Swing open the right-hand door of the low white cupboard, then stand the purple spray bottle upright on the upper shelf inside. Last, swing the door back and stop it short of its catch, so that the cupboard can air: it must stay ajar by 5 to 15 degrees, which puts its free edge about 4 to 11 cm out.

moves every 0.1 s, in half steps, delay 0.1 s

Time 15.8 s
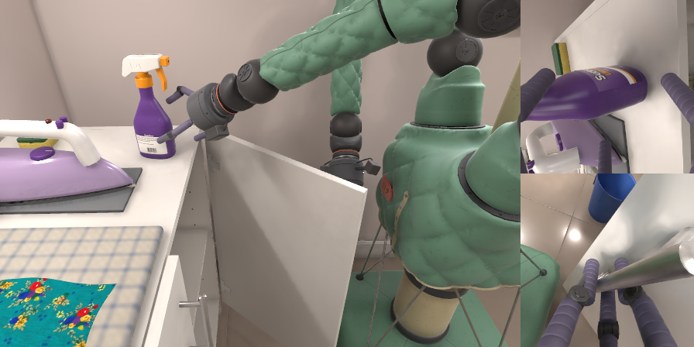C534 R548641405493562422446432451019e559521482 L451590426425554537566568533102e569518371

L449508525
L457504521
L470500513
L485498508
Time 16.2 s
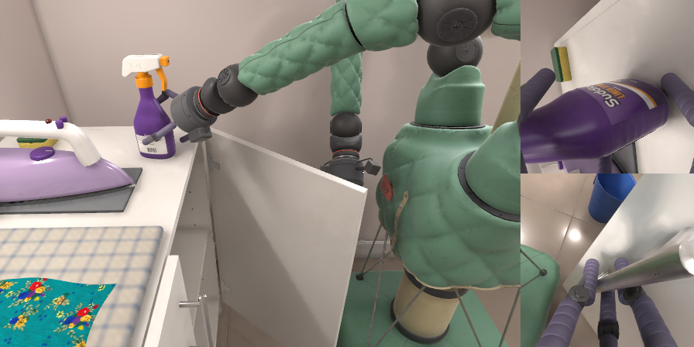C534 R548641405493562422446432451019e559521482 L443593430425554537565568533102e560521375

hold
L500496500500500500460
hold
hold
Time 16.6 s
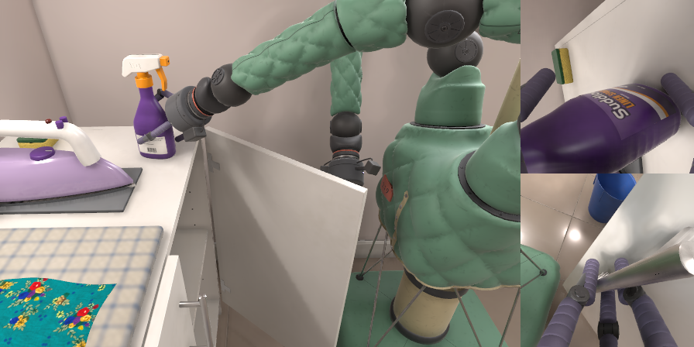C534 R548641405493562422446432451019e559521482 L440593431425554537565568533102e558521376

hold
hold
L504498501
hold
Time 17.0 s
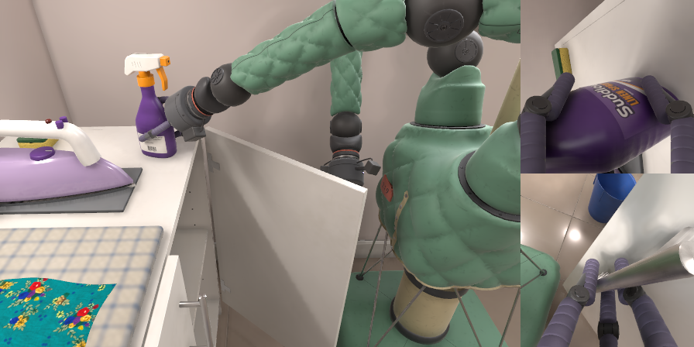C534 R548641405493562422446432451019e559521482 L440593431425554537565568533071e558521376

hold
L504494501
L502478501
L502460501
L500444500
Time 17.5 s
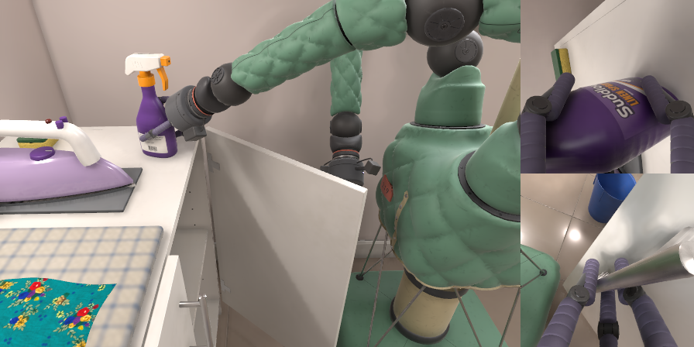C534 R548641405493562422446432451019e559521482 L441593432425555537566568533071e558521376

L501436498
L504452499
hold
L503484499
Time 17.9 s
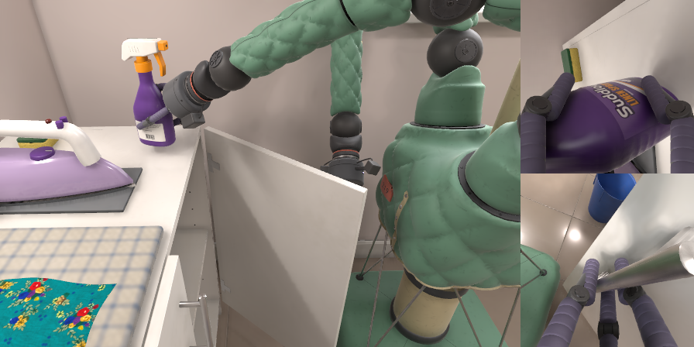C534 R548641405493562422446432451019e559521482 L441585432425555537566568533071e558514375

hold
hold
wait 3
L503492499
L503492497
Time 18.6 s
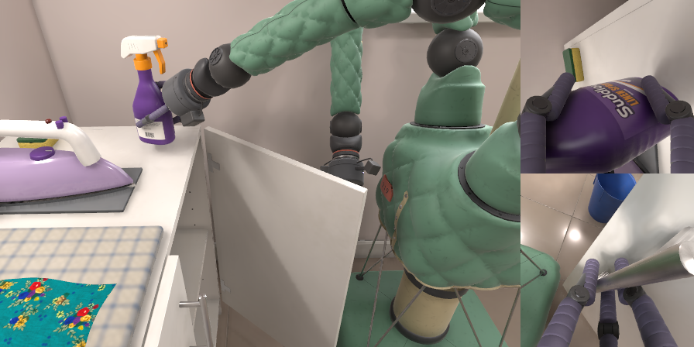C534 R548641405493562422446432451019e559521482 L440584431425555537566568533071e558513374

hold
hold
L503494499
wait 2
L522494480499504502500
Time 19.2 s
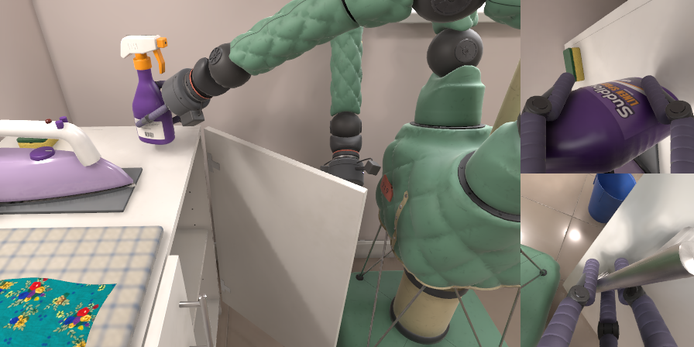C534 R548641405493562422446432451019e559521482 L440584431425555537566568533071e558513374

L544494458499510502500
L570492429499516502500
L589490412500520500500
L602492399500522500500
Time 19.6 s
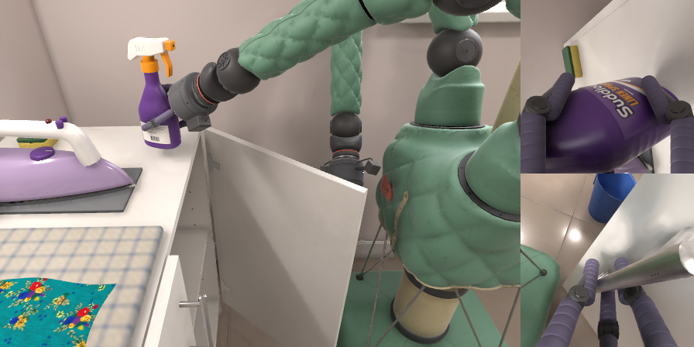C534 R548641405493562422446432451019e559521482 L447584424426554541566569529071e561510370

L609492395501524498500
L612494394500526500500
L612494394501526498500
L612496394501526498500
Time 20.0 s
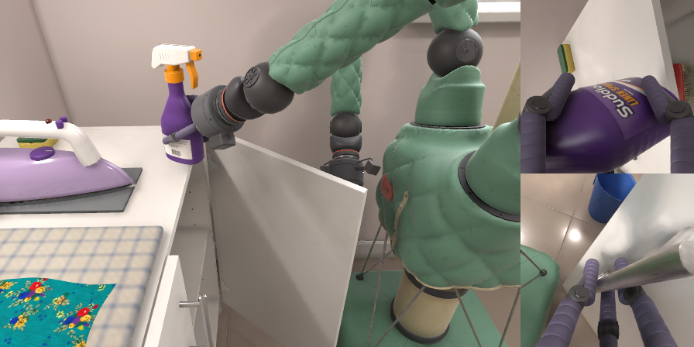C534 R548641405493562422446432451019e559521482 L465583406433553551570569520071e573497353

L610500394501526498500
L605524400500524500500
L595552412500522500500
L572590438498516499500
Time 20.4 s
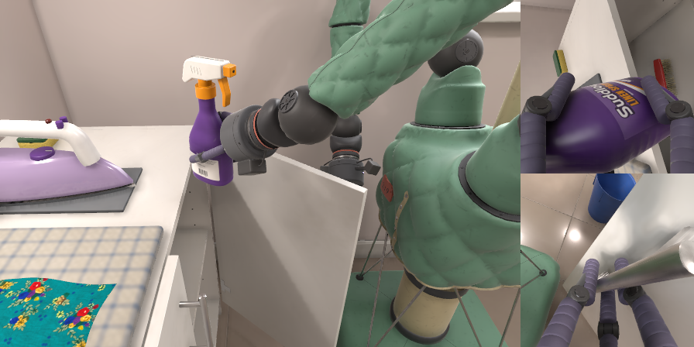C534 R548641405493562422446432451019e559521482 L479584392439553559571569512071e579493345

L545616460499512497500
L523636482
L511644493
L507646498500500500500
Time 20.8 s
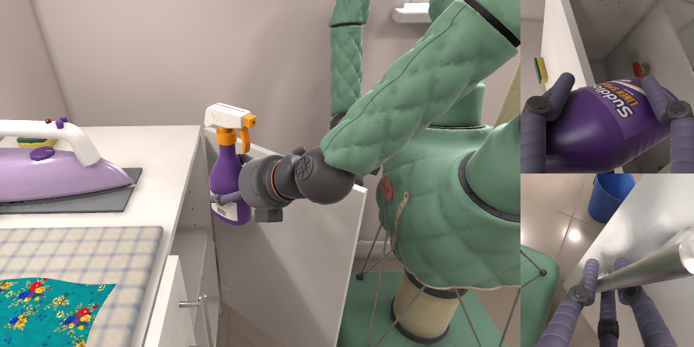C534 R548641405493562422446432451019e559521482 L485603385444554563573568507071e576500340

L506646500
L506648500
L504648499e437620487
L504648499e437622485
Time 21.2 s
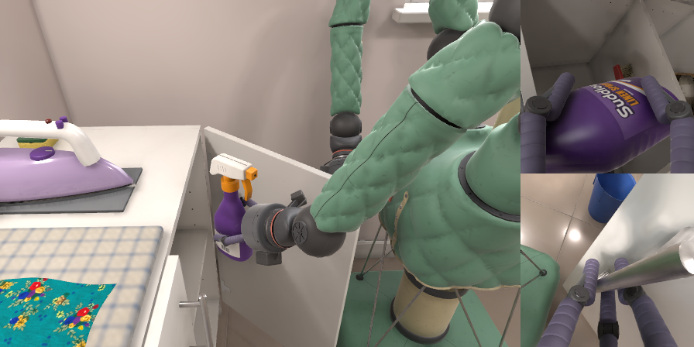C534 R548641405493562422446432451019e559521482 L486626385444554563573568507071e566516338

L504646501e446626490
L501646503e451632494
L495644509
L475634523
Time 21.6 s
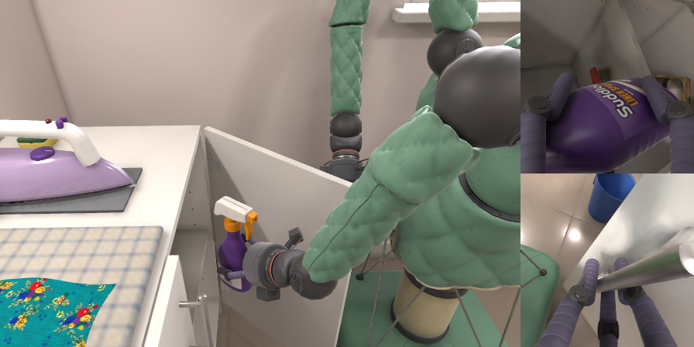C534 R548641405493562422446432451019e559521482 L485650385444553563573568507071e557536336

L453620539499496502500
L425590559497494501500
L405560576497494501500
L391534586498492499500
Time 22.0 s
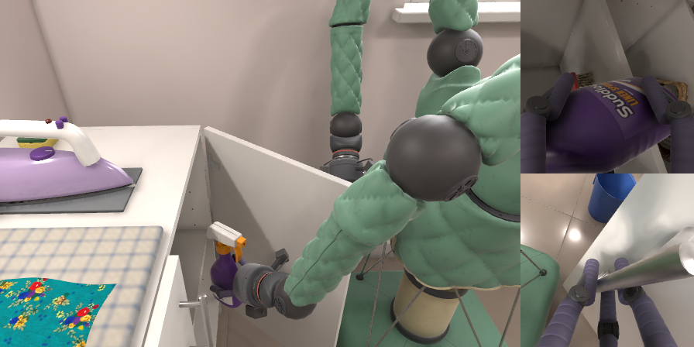C534 R548641405493562422446432451019e559521482 L477669391443553562572568508071e549556340

L385518590500492500500
L383510591499492502500
L383506591499492502500
L389506585
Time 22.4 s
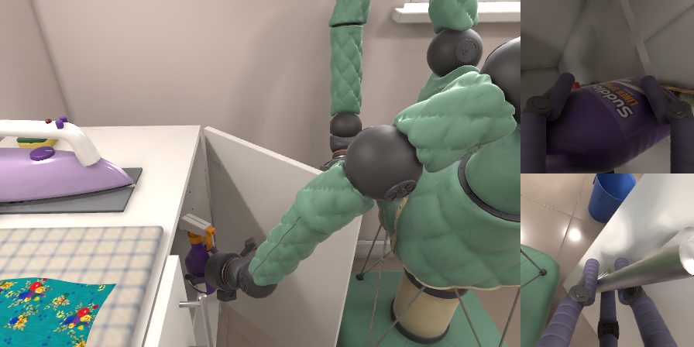C534 R548641405493562422446432451019e559521482 L460674405441554560573568510071e541565353

L400506576499494502500
L425510559
L449516540
L471520522
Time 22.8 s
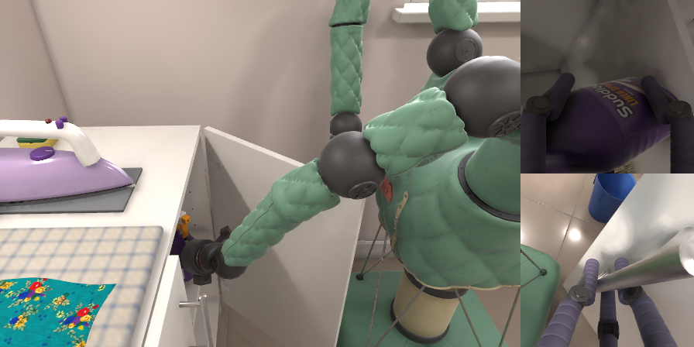C534 R548641405493562422446432451019e559521482 L445677416439554558572568512071e534573364

L486522510
L494514504
hold
hold
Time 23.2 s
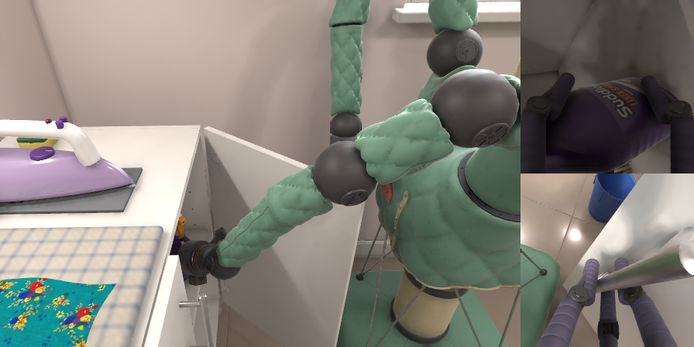C534 R548641405493562422446432451019e559521482 L442680418439554558572568512071e533579368

hold
hold
L501502503502500501531
hold
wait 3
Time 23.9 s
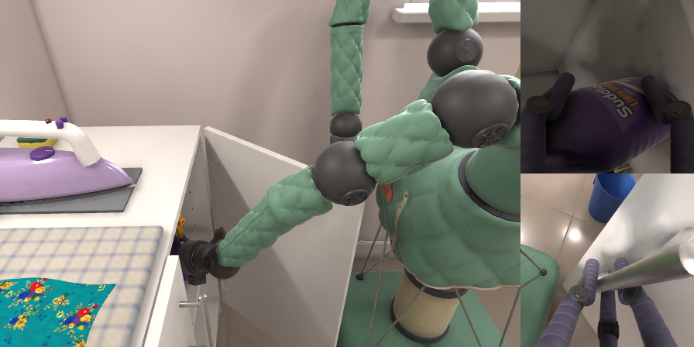C534 R548641405493562422446432451019e559521482 L442680418439554558572568512073e533580368

hold
hold
hold
L512494489
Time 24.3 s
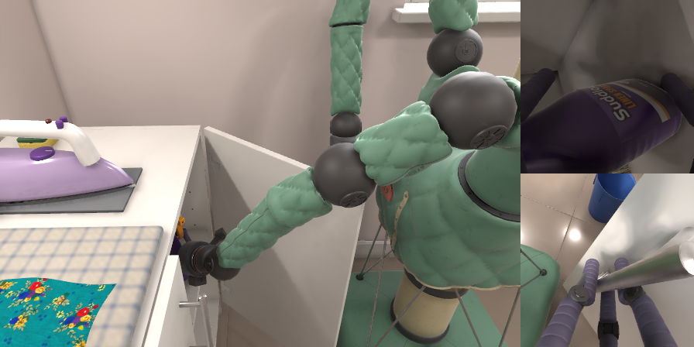C534 R548641405493562422446432451019e559521482 L442681418439554558572568513102e533580368

L530492472
L551488454
L567484440
L579480434
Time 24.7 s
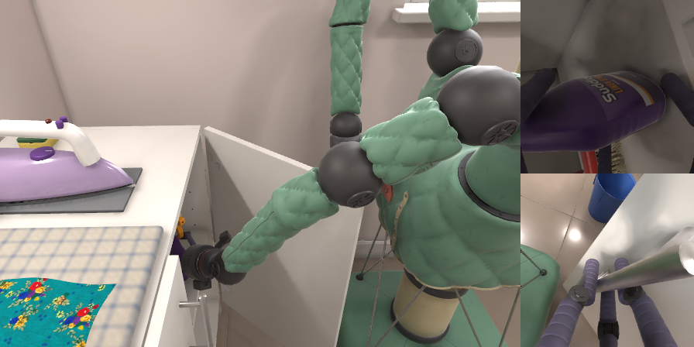C534 R548641405493562422446432451019e559521482 L448680413438554558572568513102e535577363

L589474429500502500500
L598464428500504500500
L605452426500506500500
L609440427500508500500
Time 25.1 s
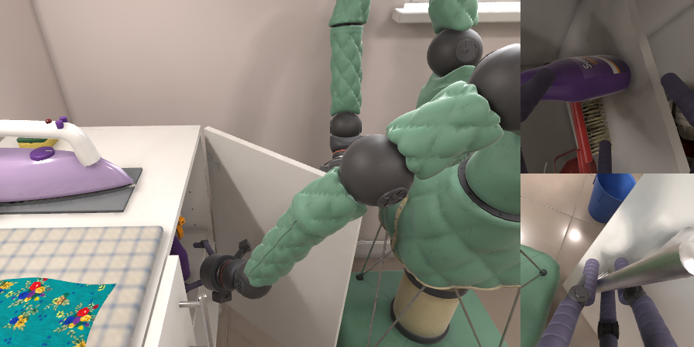C534 R548641405493562422446432451019e559521482 L460676403439554558572569512102e540570355

L609432427500510500500
L605420432
L594404439500508500500
L578386450500508500500e553384450
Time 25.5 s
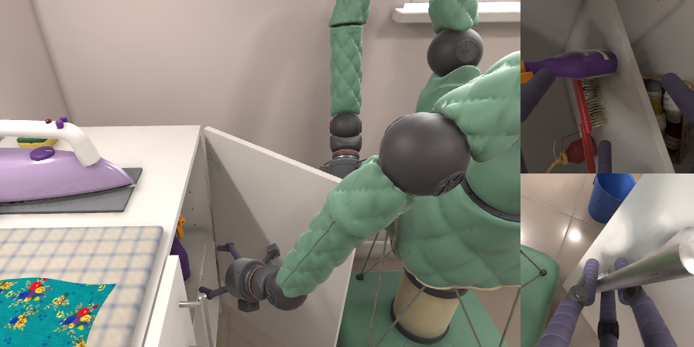C534 R548641405493562422446432451019e559521482 L476666391441554560572569509102e548557344

L559370463e548376463
L539360477
L523352489
L509348497503502499500
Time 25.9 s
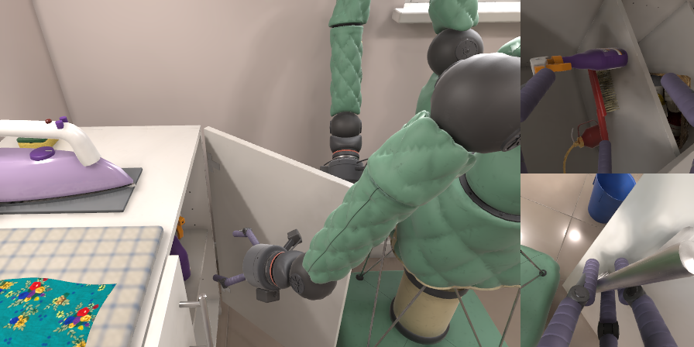C534 R548641405493562422446432451019e559521482 L485647385442554562572569508102e557538337

L504346499503502497500
L505346497506500496500
L506344496507498492500
L507346492511494487500
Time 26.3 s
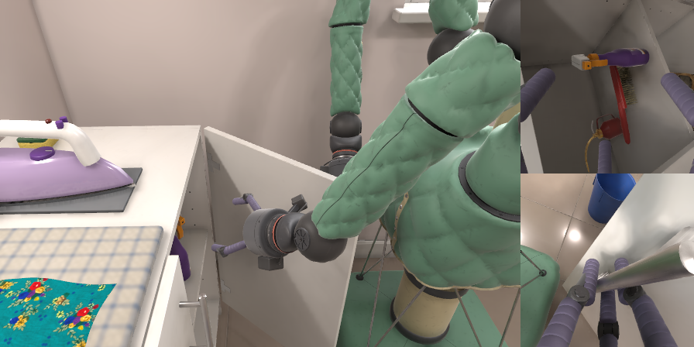C534 R548641405493562422446432451019e559521482 L486623384443554562573568509102e565518338

L510346489515492482500
L511348485520490477500
L515348482523488474500
L515350480527486471500
